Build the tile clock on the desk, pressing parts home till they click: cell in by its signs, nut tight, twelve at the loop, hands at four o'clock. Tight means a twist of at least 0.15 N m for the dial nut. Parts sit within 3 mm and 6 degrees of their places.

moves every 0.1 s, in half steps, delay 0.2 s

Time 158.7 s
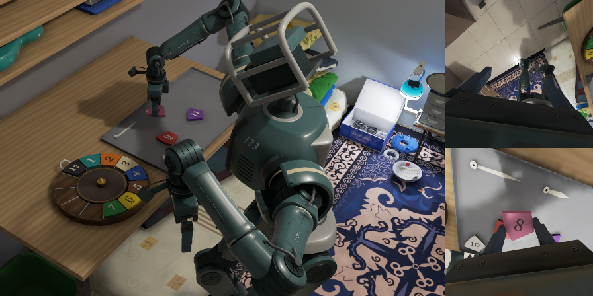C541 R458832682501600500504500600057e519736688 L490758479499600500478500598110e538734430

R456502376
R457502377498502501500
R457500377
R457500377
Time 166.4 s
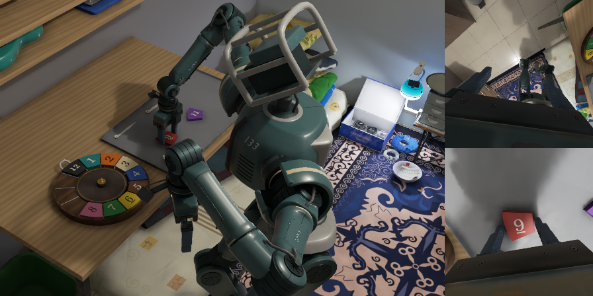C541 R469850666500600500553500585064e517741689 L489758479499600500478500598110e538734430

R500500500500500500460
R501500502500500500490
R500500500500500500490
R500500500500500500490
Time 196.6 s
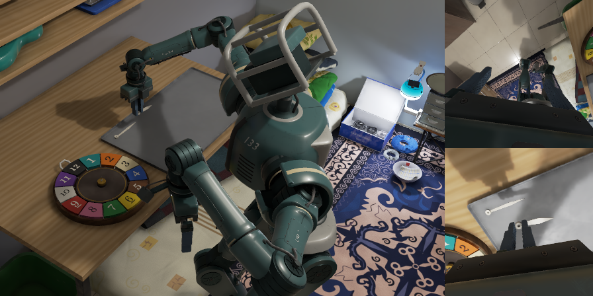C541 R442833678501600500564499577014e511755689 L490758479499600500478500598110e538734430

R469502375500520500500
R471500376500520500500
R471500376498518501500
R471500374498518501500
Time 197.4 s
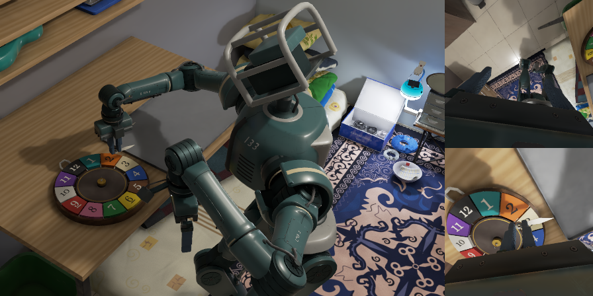C541 R428833623501600499583500556014e487788669 L490758479499600500478500598110e538734430

R481504420498512501500
R488506445500508500500
R494506472500504500500
R498506490
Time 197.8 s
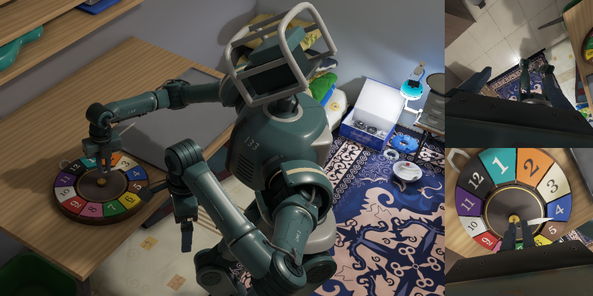C541 R424833603501600499589500546014e476794652 L489758479499600500478500598110e538734430

R500506500
hold
hold
hold
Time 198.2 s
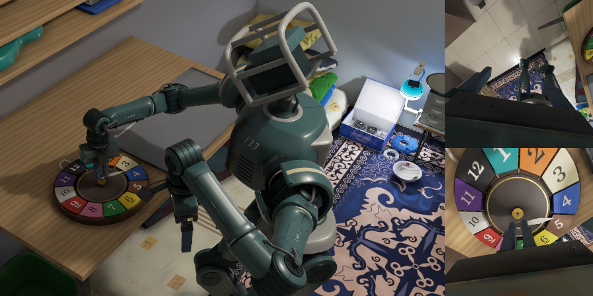C541 R423834597501600499590499544014e475795649 L490758479499600500478500598110e538734430

R494502513
R491506521
R492510518
R496514508
R499516503
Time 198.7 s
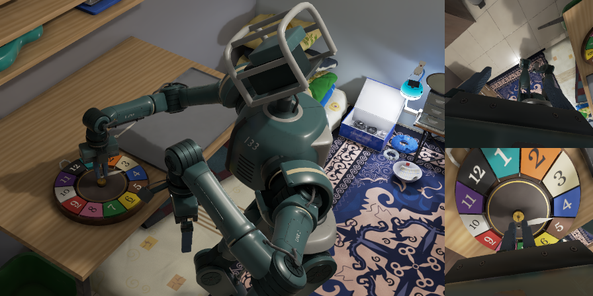C541 R422835599501600499590499544014e475794651 L490758479499600500478500598110e538734430

R500516500
R500514500501500502500
R500514500
R502516499
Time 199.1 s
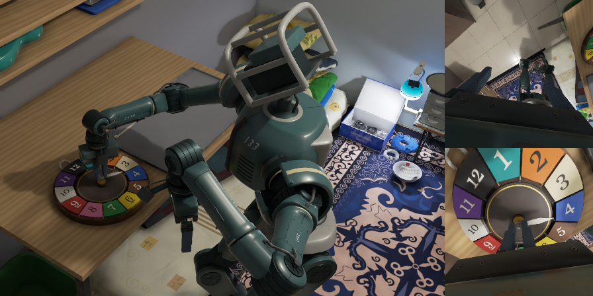C541 R421838601501600499590499544014e476795651 L490758479499600500478500598110e538734430

R502518499
R503524501
R501520502
R501520504
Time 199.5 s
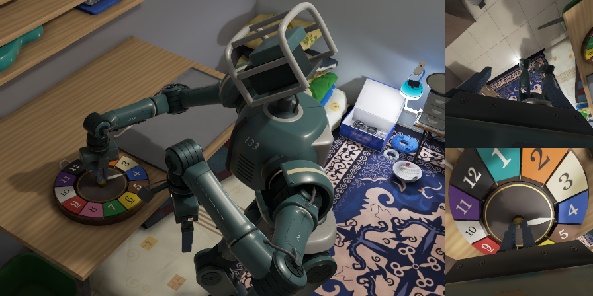C541 R421841600500600499590500544014e476796651 L490758479499600500478500598110e538734430

hold
hold
R501508502
R501500502501500497510
R501498502501500497508
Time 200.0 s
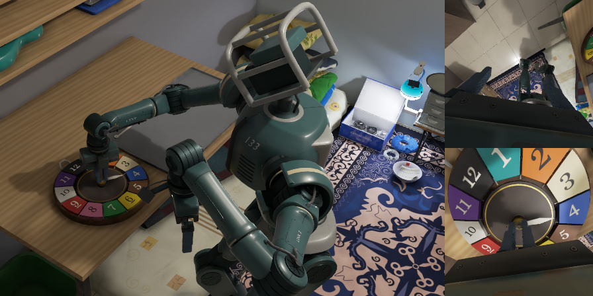C541 R421841600500600499590501544014e477796651 L490758479499600500478500598110e538734430

R500496500500500500500
hold
hold
hold
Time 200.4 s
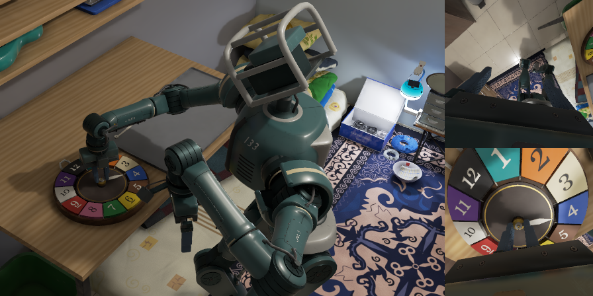C541 R421841601501600499590499544022e476796651 L489758479499600500478500598110e538734430

R500480500
R500462506500498500500
R501464536500490500500
R501478572500482500500
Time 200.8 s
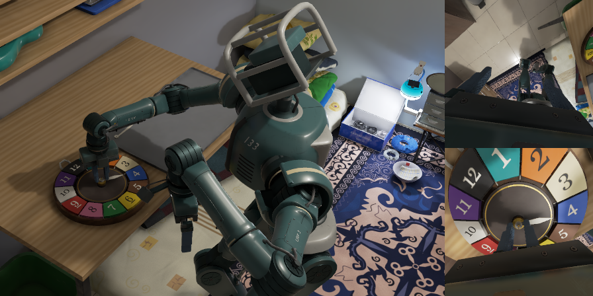C541 R421839600501600499590499544022e476795651 L489758479499600500478500598110e538734430

R501490602500476500500
R503496616500472500500
R505500622502470499500
R503500625502470499500
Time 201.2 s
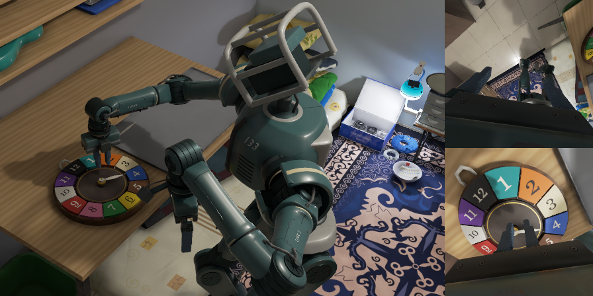C541 R422834614501600499584500554022e480790660 L489758479499600500478500598110e538734430

R503500623500470500500
R503500623500470500500
R505502622501470502500
R504506614501472502500
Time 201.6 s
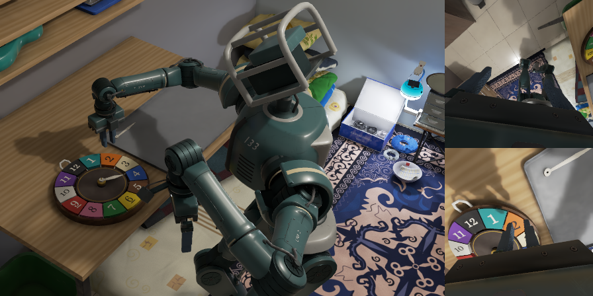C541 R422833639501600500571500571022e489783673 L490758479499600500478500598110e538734430

R502526587502478499500
R503548554502486499500
R502556523502492499500
R500548506
